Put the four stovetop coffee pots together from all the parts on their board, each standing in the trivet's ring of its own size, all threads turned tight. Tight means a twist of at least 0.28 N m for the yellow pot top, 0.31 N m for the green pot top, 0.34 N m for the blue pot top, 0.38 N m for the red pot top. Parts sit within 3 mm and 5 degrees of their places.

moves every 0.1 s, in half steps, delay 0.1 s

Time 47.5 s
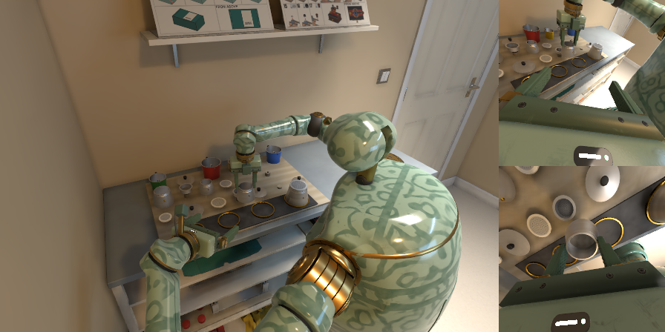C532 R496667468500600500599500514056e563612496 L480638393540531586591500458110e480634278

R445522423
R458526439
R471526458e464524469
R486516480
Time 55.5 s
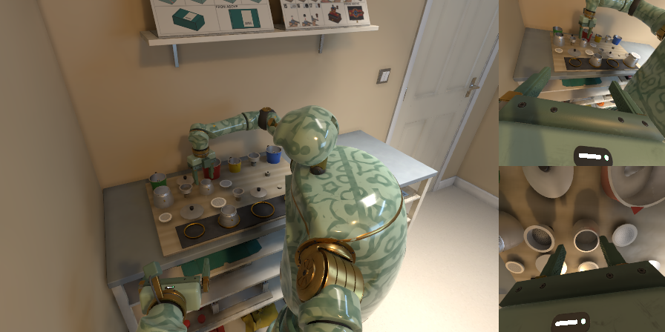C532 R452678498500600500576500565064e519617525 L462638358492531595600500509110e519634259

R507502506
R512506510
R512510508
R505514502
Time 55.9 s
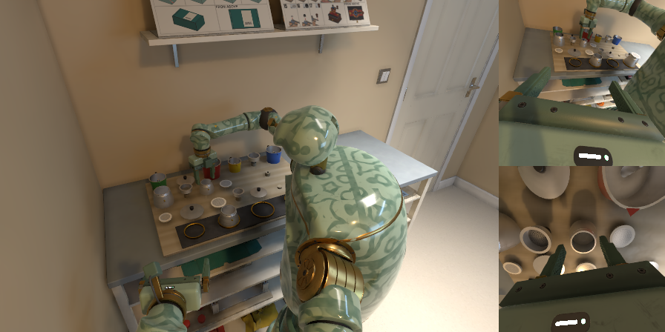C532 R454679499500600500576500565064e521617526 L462638358492531595600500509110e519634259

R502516499
R500514500
R501508502
hold
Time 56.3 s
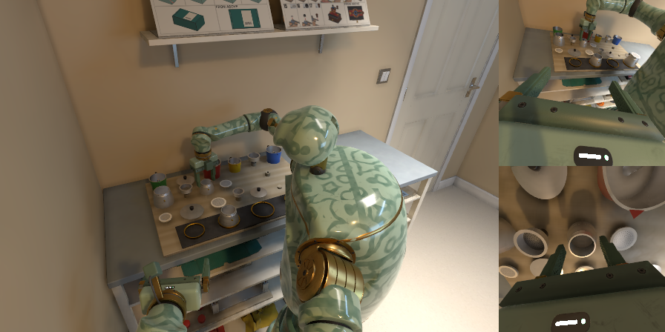C532 R454682499500600500576500565064e521619526 L461638358492531595600500509110e519634259

R502500499
R502500499503500501460
R500500500503500501460
R500498500500500500460
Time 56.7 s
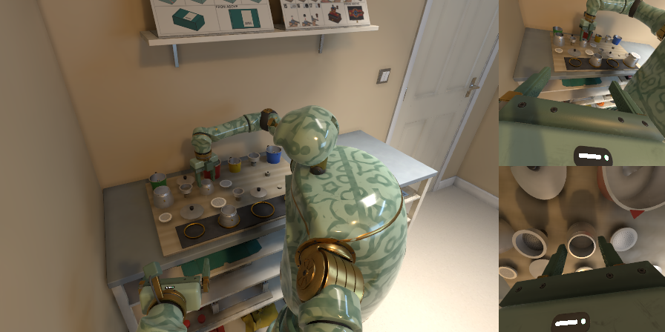C532 R454682499500600501576500565059e521619526 L462638358492531595600500509110e519634259

R500498500500500500490
R500498500500500500490
R502498499500500500490
hold
hold
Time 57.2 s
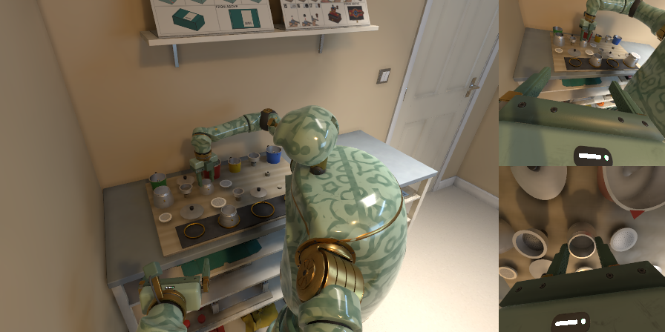C532 R454682499500600501576500565049e521619526 L462638358492531595600500509110e519634259

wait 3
R501480485
R500464466
R498460439
R498464415
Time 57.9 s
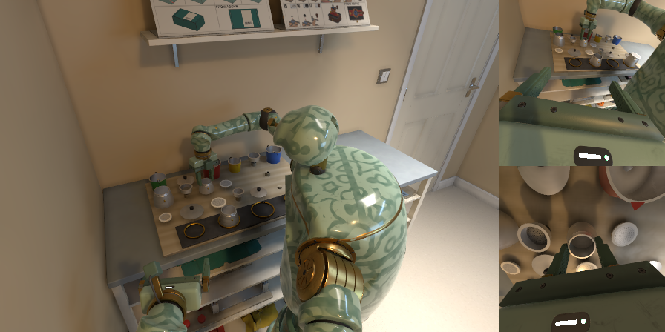C532 R454678496500600501576500565049e520617525 L462638358492531595600500509110e519634259

R496470401
R497478396
R497484396
R496490394
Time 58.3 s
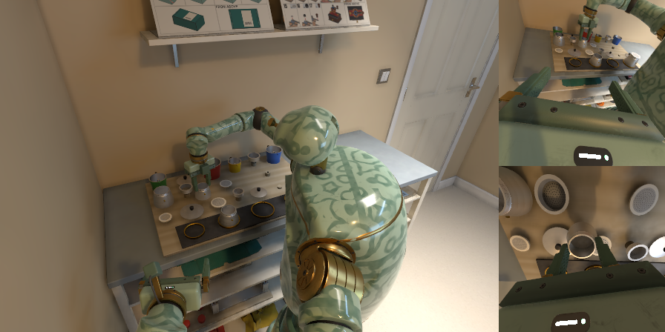C532 R454672476500600501576499565049e510615520 L461638358492531595600500509110e519634259

R498496394
R498502394
R498508400
R497514407
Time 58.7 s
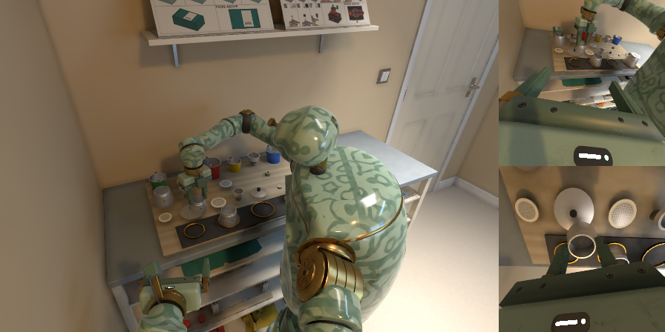C532 R453671453500600501576499565049e497615510 L461638358492531595600500509110e519634259

R497520426
R498522449
R499514475
hold
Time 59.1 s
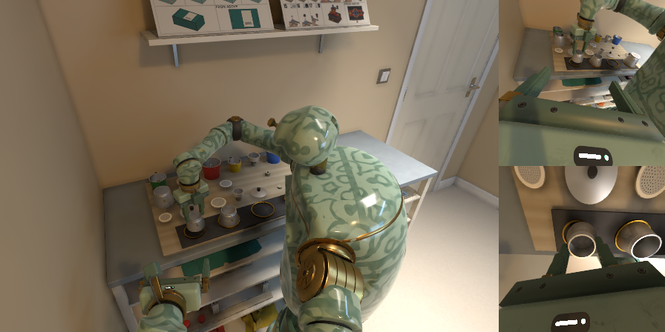C532 R453675436500600501576499565049e488617499 L461638358492531595600500509110e519634259

hold
hold
hold
hold
R496502500
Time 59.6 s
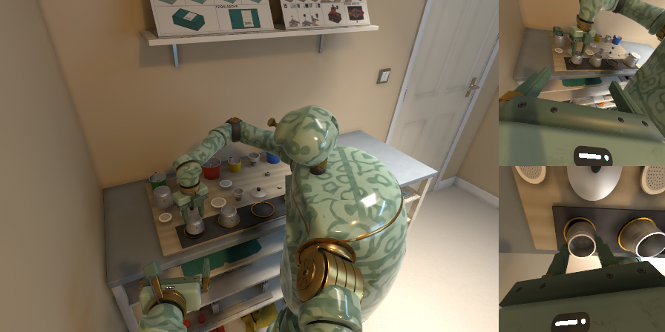C532 R453676435500600500576500565049e487618499 L461638358492531595600500509110e519634259

R491506499
R496510500499500498500
R500514500
R500514500
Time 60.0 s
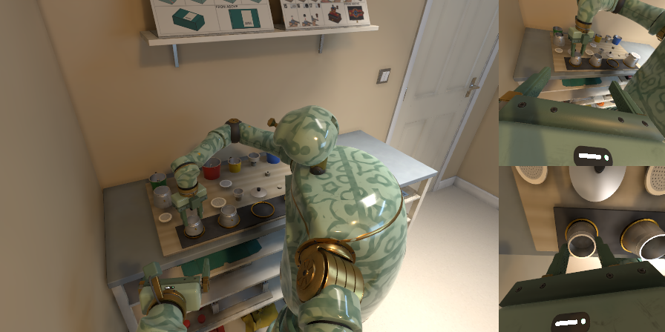C532 R451678435501600500576499565049e487618498 L461638358492531595600500509110e519634259

R500512500
R500508500
hold
hold
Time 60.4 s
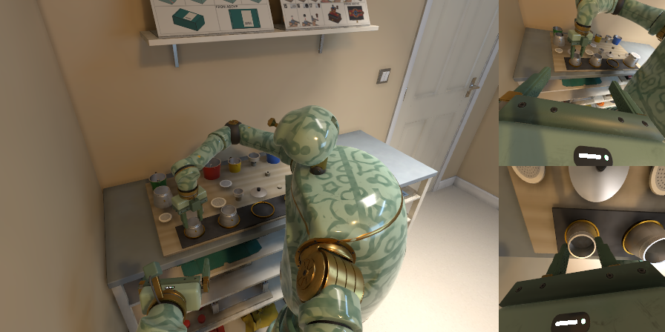C532 R451680435501600500576500565049e487620498 L462638358492531595600500509110e519634259

R502502499500500500515
hold
hold
hold
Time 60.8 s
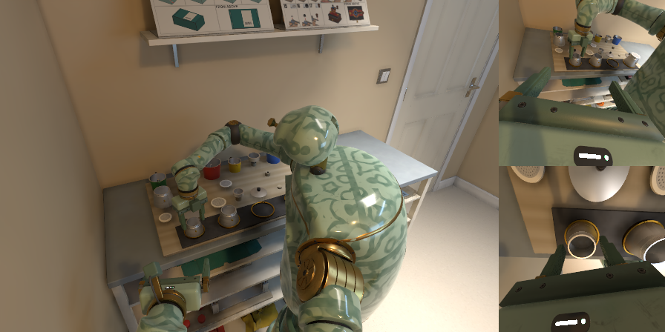C532 R451681435501600500576500565064e487620498 L461638358492531595600500509110e519634259

R501494502
R501486502
R500482500
R502480499
R502484499
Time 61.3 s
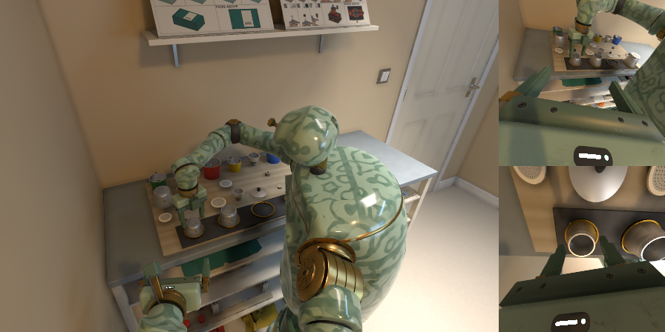C532 R451678435501600500576500565064e487619498 L462638358492531595600500509110e519634259

R500492500
hold
hold
hold
R495488521500506500500
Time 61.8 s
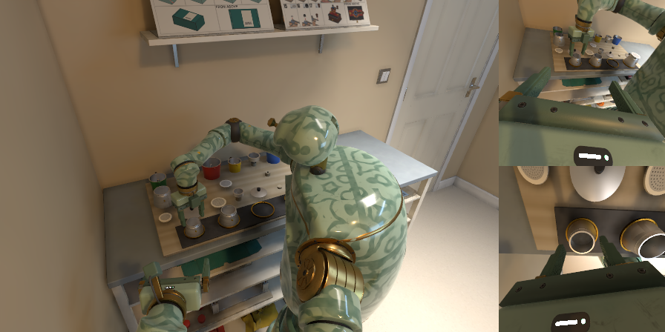C532 R451676435501600500576500565064e487618498 L461638358492531595600500509110e519634259

R487476545500512500503
R478478571500520500500
R472486590500528500505
R468492602500536500500
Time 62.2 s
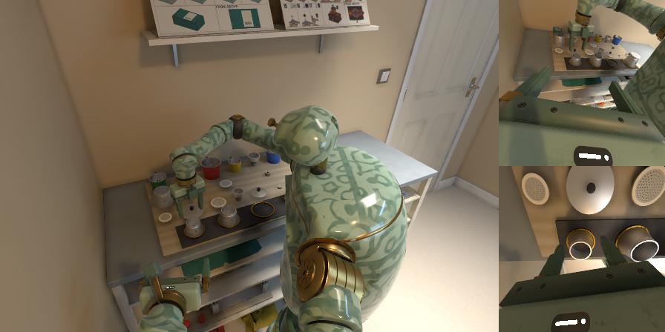C532 R448673444500600500581500559067e490616503 L462638358492531595600500509110e519634259

R467496605501538502500
R467502605501540502500
R468506602500540500500
R469512599502536499500
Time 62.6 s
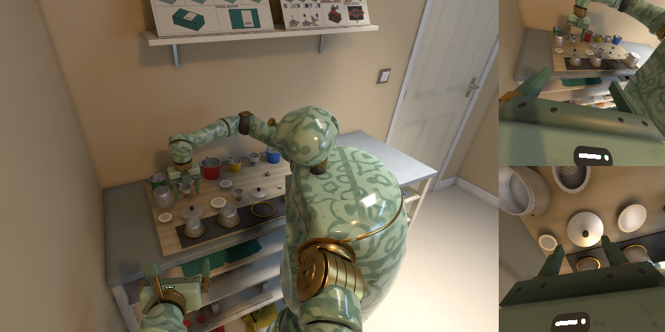C532 R441672467500600499594500533070e498616511 L462638358492531595600500509110e520634259

R470516595503530501500
R477520575501522502500
R484520553500514500500
R493512526
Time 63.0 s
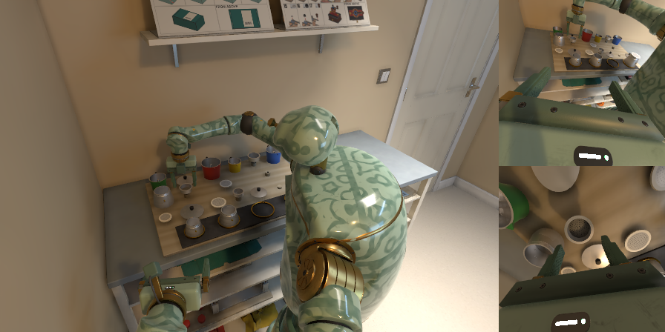C532 R434676486500600499599500511070e501618514 L461638358492531595600500509110e520634259

R497504508
R500500500
hold
hold
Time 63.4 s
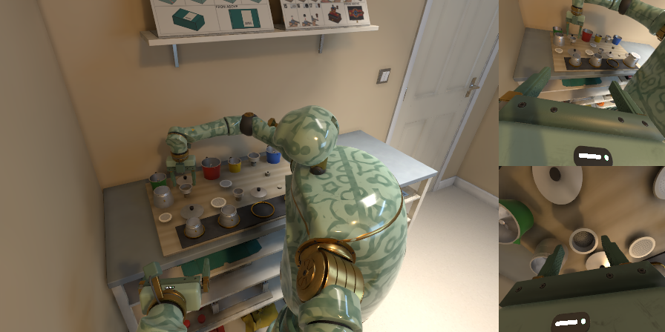C532 R433678490501600500600499509070e501618514 L462638358492531595600500509110e519634259

hold
R504506499501500502500
R506512498
R506514498
R503510501
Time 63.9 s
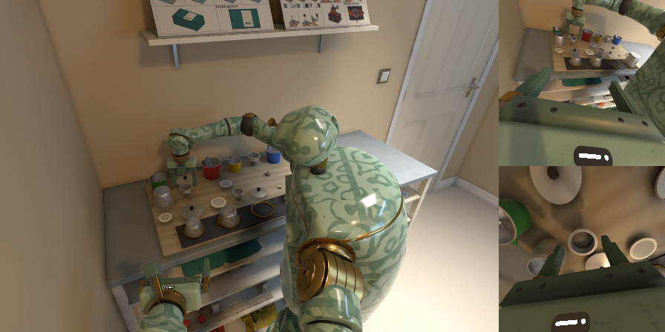C532 R434680490500600500600500509070e502619514 L462638358492531595600500509110e519634259

hold
R500500500
R502500499502500499460
R502500499502500499460
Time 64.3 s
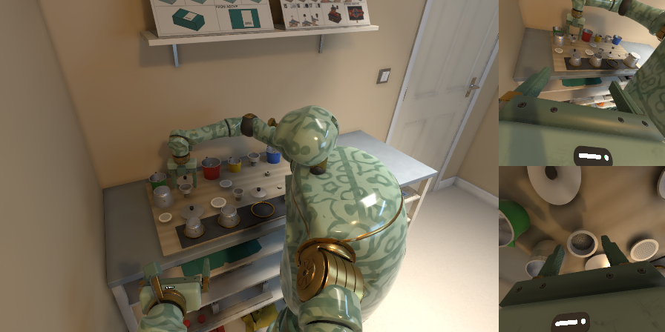C532 R434681490500600500600500509070e502620514 L462638358492531595600500509110e519634259

R500500500500500500460
R500498500498500501490
R500498500501500502490
R502500499501500502490
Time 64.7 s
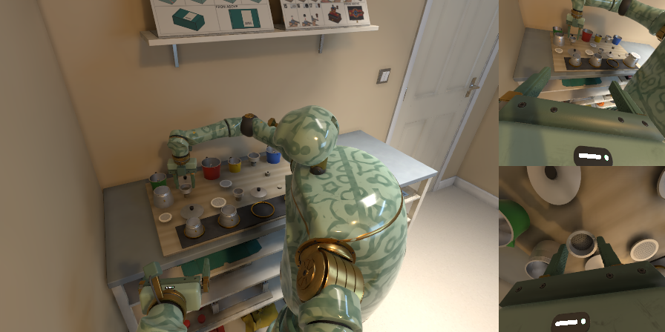C532 R434681490500600500600500508055e502620514 L462638358492531595600500509110e519634259

R502500499500500500500
hold
hold
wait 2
R502474499
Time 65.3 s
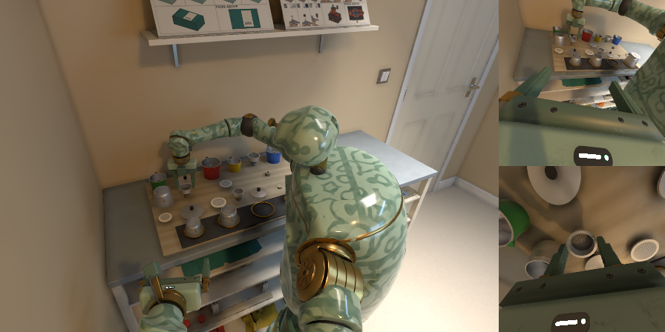C532 R434681490500600500600500508055e502620514 L462638358492531595600500509110e519634259

R505446496
R526432479
R551432459
R567442446
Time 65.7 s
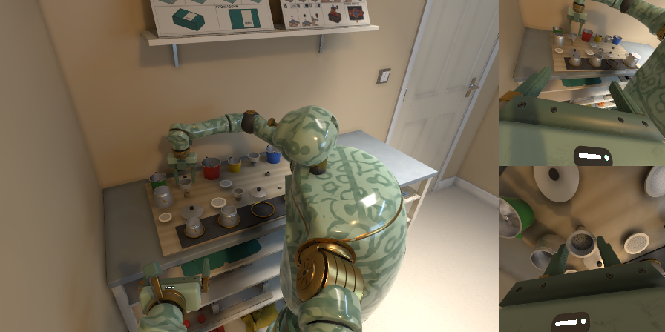C532 R435673489499600500600501508055e503616515 L461638358492531595600500509110e519634259

R577454438
R581466433
R584472429
R586478429
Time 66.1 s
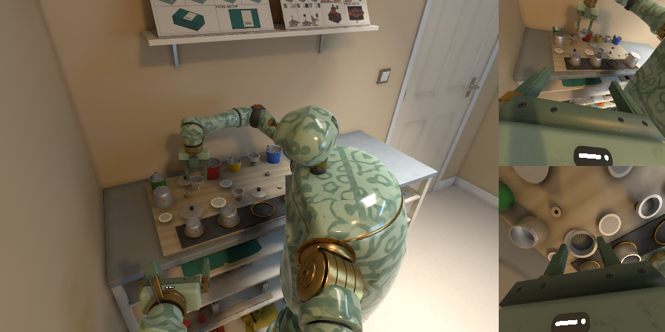C532 R450662477499600501600501508055e509612519 L462638358492531595600500509110e519634259

R586486429
R587496430
R585506431
R575528439
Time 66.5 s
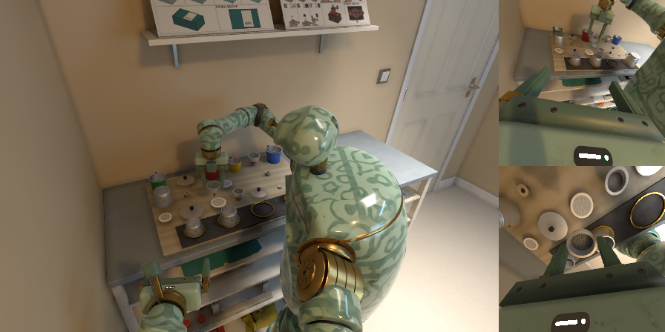C532 R470658460499600501600501508055e510611520 L462638358492531595600500509110e519634259

R560550449499502498500
R534558472
R514552491499500498500
R504530499
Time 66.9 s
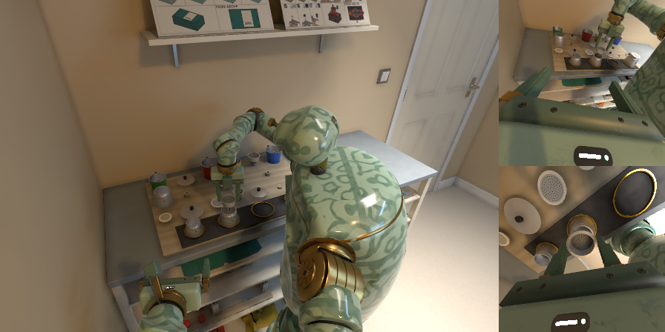C532 R483667450499600501600501507055e507616518 L462638358492531595600500509110e519634259

R502510499
hold
hold
R497502497
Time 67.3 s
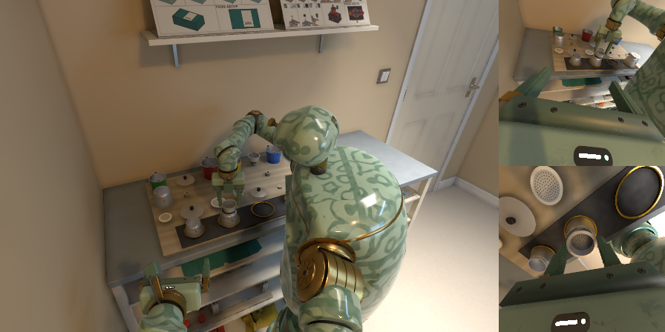C532 R483671450500600500600500508055e507618518 L462638358492531595600500509110e519634259

R492506497
R495510498
R500514500498500501500
R500514500
